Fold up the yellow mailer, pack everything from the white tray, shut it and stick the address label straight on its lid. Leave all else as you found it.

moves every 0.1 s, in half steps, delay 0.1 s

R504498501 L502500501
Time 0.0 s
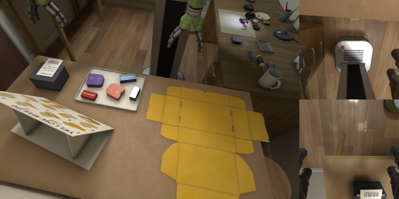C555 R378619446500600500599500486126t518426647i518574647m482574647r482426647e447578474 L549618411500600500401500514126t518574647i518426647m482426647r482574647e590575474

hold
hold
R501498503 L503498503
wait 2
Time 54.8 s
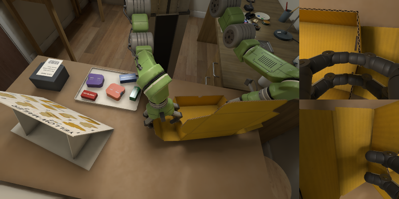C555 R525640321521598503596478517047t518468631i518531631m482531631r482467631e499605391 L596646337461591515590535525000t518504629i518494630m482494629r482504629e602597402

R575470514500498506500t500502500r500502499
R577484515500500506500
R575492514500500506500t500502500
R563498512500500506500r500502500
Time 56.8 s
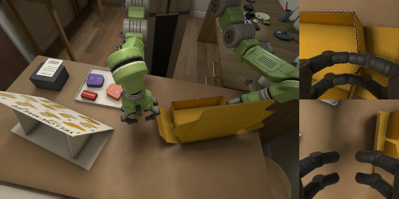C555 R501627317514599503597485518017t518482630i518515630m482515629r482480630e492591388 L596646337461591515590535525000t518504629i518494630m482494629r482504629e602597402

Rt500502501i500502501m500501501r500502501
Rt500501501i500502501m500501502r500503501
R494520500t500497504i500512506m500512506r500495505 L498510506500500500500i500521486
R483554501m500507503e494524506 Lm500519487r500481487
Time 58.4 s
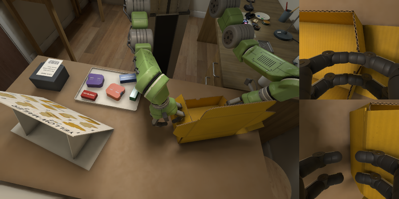C555 R532642323536593507592463516017t518483631i518516631m482516631r482483630e498604392 L597646337462592512591535524000t519504629i518494630m482494629r482504629e602598403

R535506507
R524508504
R518514504500500506500
R511522504498500514500i500504503m500504503
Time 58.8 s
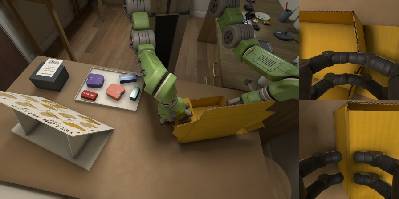C555 R537643324536593506592464516014t518483631i518513628m482513628r482483630e500605393 L596646337462592512591535524000t519504629i518494630m482494629r482504629e602598403

R509530503496500524500i500505503m500505503
R506540502496500532500i500506505m500506504
R504544501495500534500i500506505m500506505
R499540502494500536500i500504504
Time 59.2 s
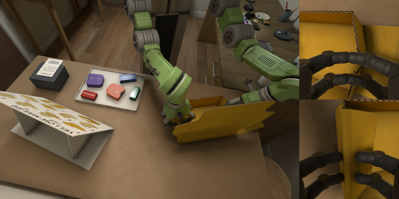C555 R538648324518598503597482517020t518483631i518519631m482519631r482483631e504605393 L597646337462591512591535524000t519504629i518494630m482494629r482504629e602598403

R499532502493500534500i500501502
R499530502494500532500 L494514506
R499522502t500506497i500490495m500490495r500508496
R497512501501500498500t500511494i500482489m500482490r500515492
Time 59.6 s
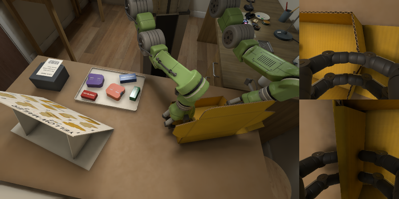C555 R538654324499600499598502518020t518483631i518520632m482519632r482483630e509605394 L597646337462592512591535524000t519504629i518494630m482494629r482504629e601598403

R497504501504500480500t500514492i500477485m500477486r500520488
R496500501505500472500i500481488m500481488r500519490
R497498501506500470500t500512494i500485492m500485491
R499496502506500470500i500491496m500490495r500515493
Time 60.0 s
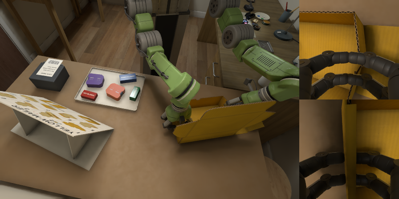C555 R537654324515599503597485517006t518488628i518510627m482510627r482488627e505607394 L596646337462592512591535524000t519504629i518494630m482494629r482504629e601598403

R499494502506500470500
R499496502506500470500i500489493m500489493r500514492
R499496502504500476500
hold
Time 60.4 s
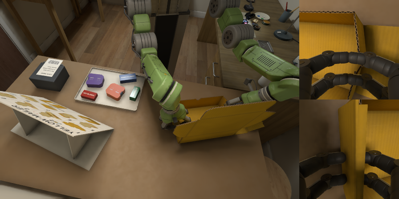C555 R538653324533594506593466516007t518489628i518512629m482512630r482489627e501608394 L596646337462592512591535524000t519504629i518494630m482494629r482504629e601598404

R502498501500500494500t500508496i500487491m500486491
hold
hold
hold
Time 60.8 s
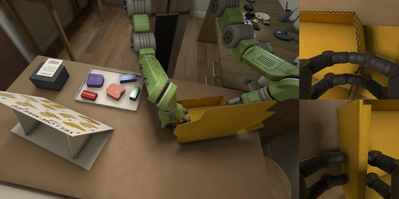C555 R538653324535593506592464516007t518489627i518512629m482512630r482489627e500609394 L596646337462592512591535524000t519504629i518494630m482494629r482504629e601598404

R502502501498500514500t500505498i500491494m500490493r500509496
R504506501494500530500t500502499i500494496m500494495r500506498
R504504501494500538500t500501500i500497497m500496496r500503499
R504500501494500538500t500501500i500499499m500498498r500502499
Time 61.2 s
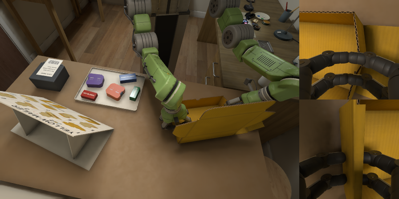C555 R537654324519598503597481517007t518489628i518511628m482511629r482489628e504607394 L596646337462592512591535524000t519504629i518494630m482494629r482504629e601598403

R502500501493500534500t500501500i500500501m500500501r500501500
R500502500494500525500t500500499i500501501m500501501r500500499 L498514506
R500504500497500516500t500499499i500502501m500502501r500499500
R499500502t500498500i500503501m500503501r500498500
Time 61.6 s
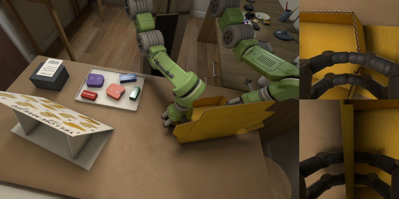C555 R537655324501600500598499517009t518488628i518512629m482512629r482488628e508606394 L596646337462592512591535524000t519504629i518494630m482494629r482504629e601598403

R499480502501500498500t500497500i500503500m500503500r500498500e499486496
R498456499501500492500t500496500i500504500m500504500r500496500e495476496 Le499506504
R498442499501500490500r500497500
R504444501503500491500m500503500
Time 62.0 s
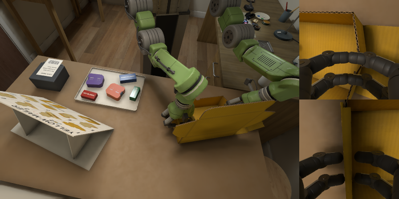C555 R537647324505600500598495517017t518484628i518516629m482516629r482484628e507602394 L596646337462592512591535524000t519504629i518494630m482494629r482504629e601598404

R528458505504500480500t500498502i500502501m500502501r500498502
R550474508506500470500i500502501m500502501
R539494509505500478500r500498502
R518510504
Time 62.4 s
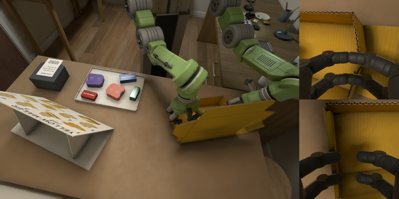C555 R545641325519598503597480517021t518482630i518518630m482518630r482482630e507601392 L596646337462592512591535524000t519504629i518494630m482494629r482504629e601598403

R504520501501500498500
R500520500
R499516502t500499501
Rt500498502
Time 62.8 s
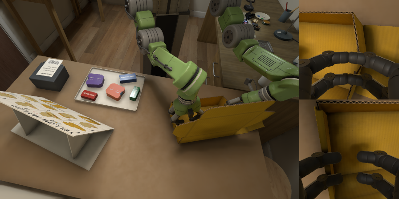C555 R545643325520598503597480517020t518483628i518518630m482519630r482483629e507602392 L596646337462592512591535524000t519504629i518494630m482494629r482504629e602598403

Rt500497503r500497502
hold
Rt500497504r500496503
Rt500497504 L493510502500496500500
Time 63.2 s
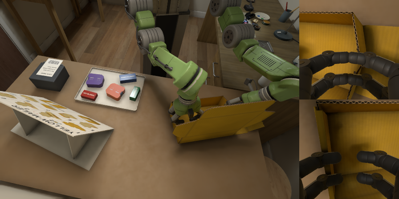C555 R545643325519598503597480517020t518482629i518519630m482519630r482483629e507602392 L597646337462592512591535524000t519504629i518494630m482494629r482504629e602598403

Rt500497504r500496503 L488508498500494500500
Rt500497504r500496503 L482506498501490503500
Rt500497504 L478508497501486503500
R497516501 L478508497500484500500
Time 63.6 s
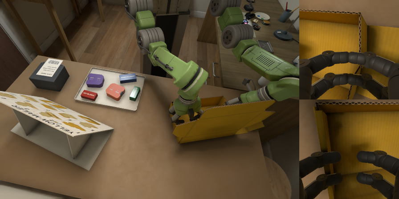C555 R546643325519598503597481517021t519482630i518519630m482519630r482482631e507602392 L594646336461591510589535530000t519504629i518494630m482494629r482504629e601599404

Rt500496503r500496502 L478508497500484500500
hold
L494508500
Rr500496502
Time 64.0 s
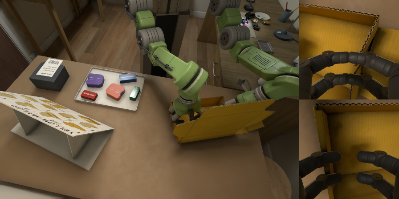C555 R546643325519598503597481517021t519481630i518519630m482519630r482482631e507602392 L591646335460591508587535536000t519504629i518494630m482494629r482504629e599601405

Rr500496502
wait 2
L506472502498500499500t500492494i500516489m500515490r500486490
L516440503496502499500t500505500i500501496m500500496r500501497
Rt499496504r500495502 L539436504491506495500t500520502i500482501m500482501r500520501
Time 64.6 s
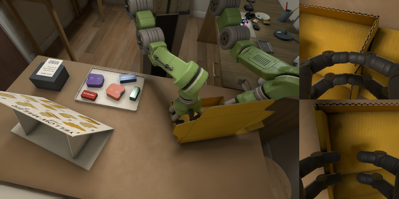C555 R546643325519598503597481517021t519481630i518519630m482519630r482481631e507602392 L592642336461592507587535536000t519505629i518495630m482494630r482504629e600599405

L563460508488510492500t500522501i500474501m500476501r500526502
L585486511485514489500t500520501
Rt500496503 L597504511483516488500m500488501r500513501
L599520512485514489500r500505500
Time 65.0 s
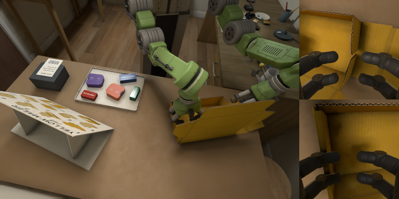C555 R546643325519598503597481517022t518481631i518519630m482519630r482480631e507602392 L606636337466594501591532526041t519528630i518472631m482472630r482528631e605596408

Rr500497501 L595532512486510491500
L586550514492506493500
L574560512
L546542507
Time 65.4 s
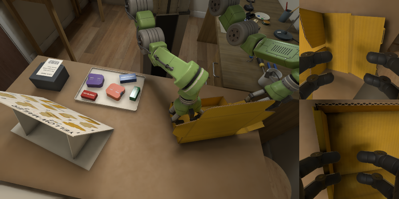C555 R546643325519598503597481517022t518481631i518519630m482519630r482480631e507602392 L625644340471596495594530517046t519531630i518469631m482469631r482531631e611600410

hold
L500502500
Rr500498501
L496506499
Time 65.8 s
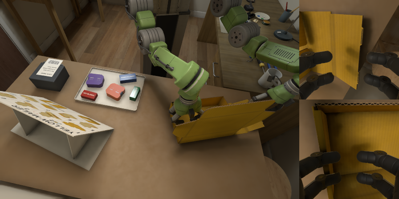C555 R546643325519598503597481517022t518481631i518519630m482519630r482480631e507602392 L630648340471596495594529517046t519531630i518469631m482469631r482531631e612601410

L499538497
Rr500499501 L499568497
L482562496
L465532493498500499500
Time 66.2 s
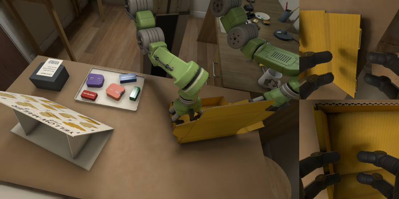C555 R546643325519598503597481517022t518481631i518519630m482519630r482480631e507602392 L629657340471596496594529517046t519531630i518469631m482469631r482531631e611604411

L450508492
L446490491
L451464490501500496500
L458440493502500494500
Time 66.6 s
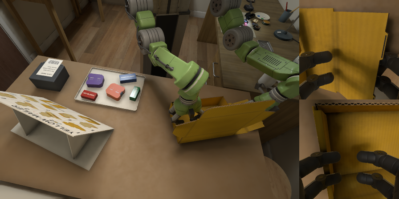C555 R546643325519598503597481517021t518481631i518519630m482519630r482481631e507602392 L620657338472596495594529517046t519531630i518469631m482469631r482531631e606606411

L458430493501500492500
Rr500499501 L452434493501502492500
L444442490502502494500
Rr500500501 L439448488504500495500t499499500
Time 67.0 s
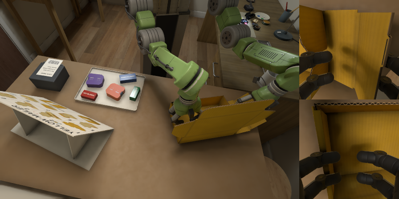C555 R546643325519598503597481517022t518481631i518519630m482519630r482480631e507602392 L611644337478597495596523517047t519532631i518469631m482469631r482532631e602602410

L433460486502500492500
Rr500500501 L428470487502500492500
Rt501496502r500500501 L427482486502500494500
L427492486502500494500
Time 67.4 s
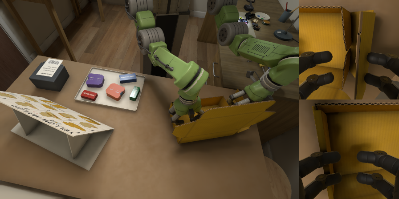C555 R546643325519598503597481517021t518481631i518519630m482519630r482481631e507602392 L598636334482598497597518517047t518532631i518469631m482469631r482531631e596599408

L434500489
Rt500496503 L450496492501500496500t500501502i500497503m500496503r500503503
L484464497t500505508i500494507m500494507r500506507
L518432504t501502504i500503499m500504499r500497499
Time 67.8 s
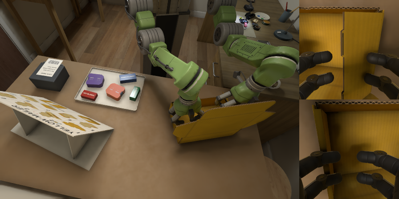C555 R546643325519598503597481517021t519481630i518519630m482519630r482481630e507602392 L586635332486599498597514517049t518533632i518467632m482467633r482533632e591597406

L554432509t501499498i500512497m500512497r500489497
L577454515500500500500i500511496m500511496
L595480519t500499497i500509498m500508498r500491498
Rt499495504 L603494519t500501500i500506499m500506499r500494499
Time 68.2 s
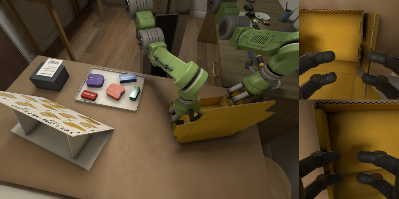C555 R546643325519598503597481517021t519482630i518519630m482519630r482482630e507602392 L598623334486599497597515517041t519533632i518475631m482476631r482525631e597589407

L607508520i500505500m500506500r500495500
L608514519501500498500t500501501i500505500m500505500r500495500
L606522518t500495498i500505498m500505498r500495498
Rr500498501 L598522515t500487494i500515492m500515492r500485492
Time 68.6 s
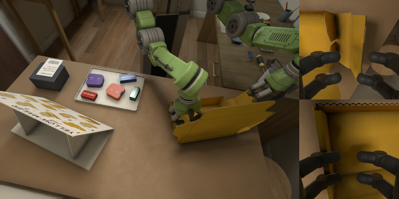C555 R546643325519598503597481517021t518481630i518519630m482519630r482482631e507602392 L620625338485599497597515517036t519534633i518482631m482482631r482519631e606588408

L561516512t500495498i500501500m500501500r500499500
Rt500495504 L523506506t500494500
Lt500494502m500493504
Lt500492501
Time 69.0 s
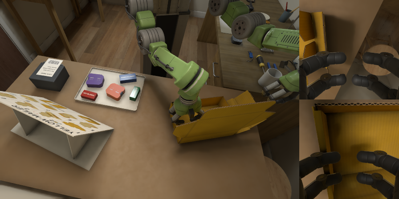C555 R546643325519598503597481517022t518481631i518519630m482519630r482481631e507602392 L631628340486599497597515517023t519524630i518485629m482486630r482515629e609589409

Lt500495499i500503499m500503499r500497499
Lt500497500i500500501m500499501r500500501
L498500499m500499500
L497500497i500498501
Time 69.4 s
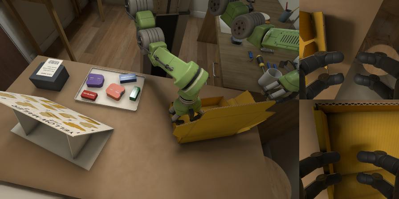C555 R546643325519598503597481517022t518481631i518519630m482519630r482481631e507602392 L631628340486599497597514517016t519517630i518485630m482485630r482515630e609589409

Rr500498501 Lm500499500r500501500
hold
hold
L521534507e506512508
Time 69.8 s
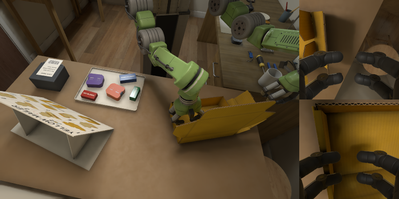C555 R546643325519598503597481517022t518481631i518519630m482519630r482481631e507602392 L631628340486599497597514517017t519517631i518484631m482484630r482516631e609589408

L538570512
L532596511
L508592502
L470558494499500504500
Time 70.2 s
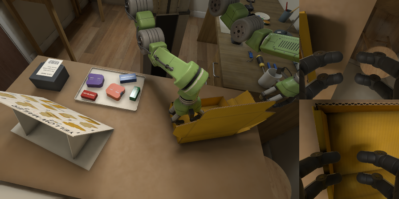C555 R546643325519598503597481517022t518481631i518519630m482519630r482481631e507602392 L637642342486599498597514517017t519517631i518483631m482484630r482516631e611597410

Rt501495504 L439514488498500508500
L425488486497498509500
L420484486496500513500
L412480486496500520500
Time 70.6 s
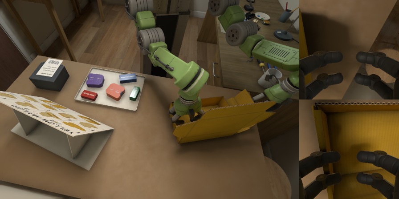C555 R546643325519598503597481517022t519481631i518519630m482519630r482481631e507602392 L625645340481598497596520518017t519517631i518483631m482484630r482516631e606600411

L406478484496500524500
Rt500495503 L408484485497500522500
L416494485496500518500
L434504489498500512500
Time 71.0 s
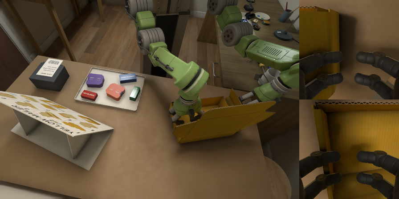C555 R546643325519598503597481517022t519481631i518519630m482519630r482481631e507602392 L606642336467594494593534517017t519517631i518484631m482484630r482516631e603602411

Rt499496503 L452508493
L470506494
Rr500499500 L480508498501500498500
L486518498501500490500i500496502m500497502
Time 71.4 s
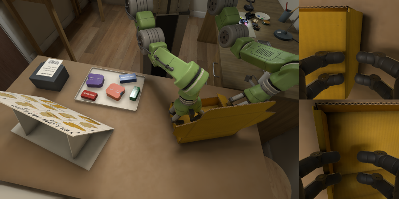C555 R546643325519598503597481517022t518481631i518519630m482519630r482481631e507602392 L598642335463593493591538517014t519517631i518487628m482486628r482516631e600603411

L488528498504500480500i500495503m500496503
L490536499505500472500i500494504m500495504
L494544500509500467500i500493506m500494506
L496548501509500465500m500494506
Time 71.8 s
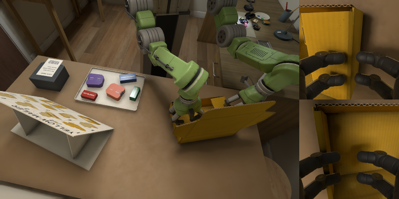C555 R546643325519598503597481517021t518481631i518519630m482519630r482481630e507602392 L596646334476597495595524517016t519517631i518485628m482485628r482517631e596604410

L498540499507500465500i500497504
Rt500495504r500499501 L500532500505500466500m500500501
L502524501505500472500t500499500i500501499m500502499r500497500
L502514501501500492500i500503497m500503498r500495500
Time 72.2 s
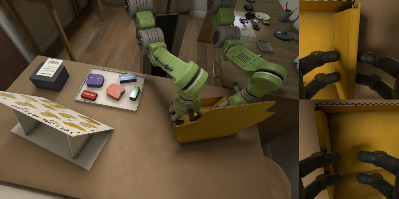C555 R545643325519598503597481517021t518482630i518519630m482519630r482481630e507602392 L596653334499600500598501518022t519517631i518479634m482479633r482517631e591605410

L501506503498500514500t499500500r500495500
L504500501496500526500t500498499i500507497m500507497r500496498
Rt501494504r500499502 L504498501494500530500t500493495i500515492m500515492r500489493
L504496501494500530500t500489493i500522488m500521488r500483489
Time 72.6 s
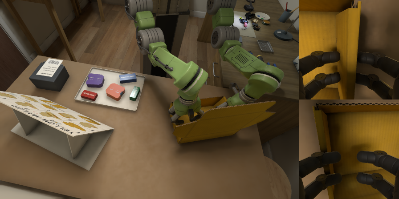C555 R546643325519598503597481517021t518482630i518519630m482519630r482481630e507602392 L596654334490599498598510518018t518515630i518481631m482481632r482514630e594606411

L506496502494500530500t500489493i500522486m500522486r500481488
Rt500494504 L506494500494500530500t500490494r500482489
L504494499493500527500i500520488m500520488
L502494501496500518500t500492497i500515492m500515492r500484492
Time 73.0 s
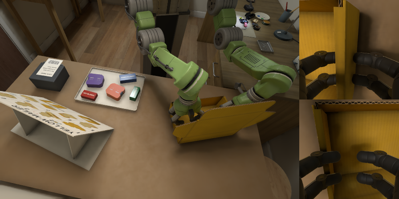C555 R546643325519598503597481517022t519481631i518519630m482519630r482481631e507602392 L596654335470595495594530517007t519510627i518488628m482487628r482510627e599607412

L500494500498500508500i500516491m500516491
Li500517490m500517490
hold
Rt499495503r500500501
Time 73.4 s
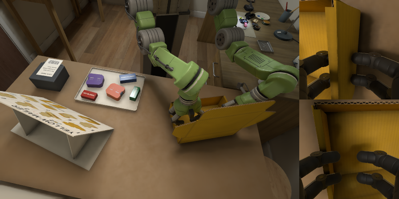C555 R546643325519598503597481517022t518480631i518519630m482519630r482481631e507602392 L597653335466594494592535517007t519510628i518487630m482487630r482510629e599607412

Rr500500501
Rr500500499
Rr500500499 L500498500
hold
Li500518488m500517488r500484490
L502498501
hold
Rt500496503
hold
Rt500496504 L500500500502500494500t500496499i500514491m500513491r500488494
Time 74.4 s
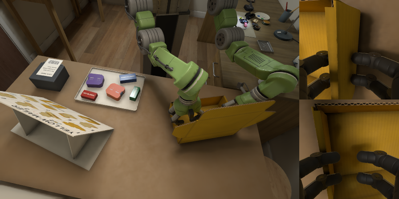C555 R545643325519598503597481517022t518481630i518519630m482519630r482481630e507602392 L597653335466594494592535517007t519510628i518487630m482487630r482510628e599607412

Rr500499501 L500502500504500480500t500498500i500510493m500510493r500492496
Rt501496504 L498502499504500468500t500500501i500508495m500507495r500494498
L500502500506502464500t500501501i500506496m500505496r500496498
L500500500505500466500i500503499m500502499r500498499
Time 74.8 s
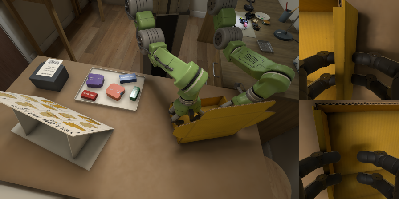C555 R546643325519598503597481517021t519481630i518519630m482519630r482481630e507602392 L597654335485599497597515518006t519511629i518488629m482488629r482510629e595606411

L500502500506500470500t500500499i500500501m500500501r500500499
Rt500495504 L501504503504500480500t500500499i500498501m500499501r500501500
L501504503503500491500t500501499i500498500m500498500r500502499
L499492502500500500500t500502500i500497500m500497500r500502500
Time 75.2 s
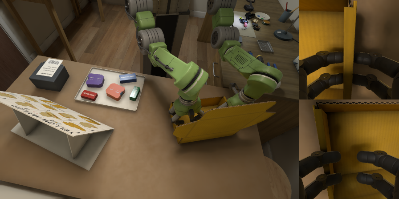C555 R546643325519598503597481517021t519482630i518519630m482519630r482482630e507602392 L598654335500600500598500518009t519511628i518486630m482486630r482511629e592606410

L500468500498500506500t500503500i500497500m500497500r500503500
Rt499494504 L500446500497500509500t500505501i500495500m500495500r500506501
Rr500498501 L500440500499500510500t500505501m500496500
L484450499499500516500t500504501r500504501
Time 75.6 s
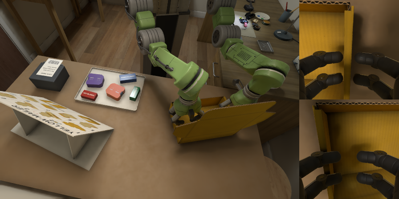C555 R546643325519598503597481517021t518481631i518519630m482519630r482481630e507602392 L598646335495600498598505518018t519516629i518482630m482482630r482516630e593603410

L456466492498500527500t500502502r500502501
L449486489496500526500t500501501
L468504494497500516500
L488516498r500501500e501504503
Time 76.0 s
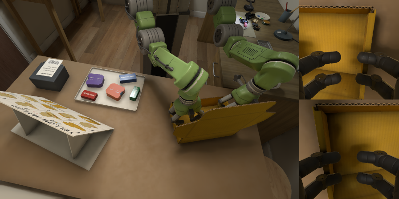C555 R546643325519598503597481517021t518481631i518519630m482519630r482481631e507602392 L589642333480598496596520518022t519519630i518481630m482481630r482518630e594602409

Rt500494504 L498520499
L499518502t500501501
Lr500502501
Lt500503503r500503502
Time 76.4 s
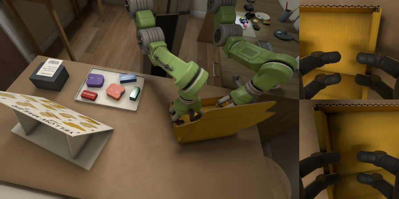C555 R546643325519598503597481517022t518481631i518519630m482519630r482481631e507602392 L589643333480598496596520518020t519517628i518481630m482481630r482517629e594602409

Rt501494504
Lt500504504i500500501r500504503
hold
Lt500505504r500505503
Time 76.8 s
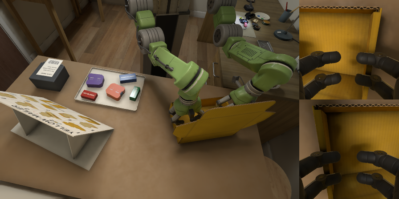C555 R546643325519598503597481517022t519481631i518519630m482519630r482481631e507602392 L589643333480598496596520518020t519517629i518480631m482481630r482517629e593602409

Lt500505504r500505503
R494508504t500494503 L501512503502502501500t500506504m500499500r500506503
R484480505500500500500r500499500 L513498504502502492500t499506504r500506503
R470452507498500506500 L528486505503500484500t499507504r500507503
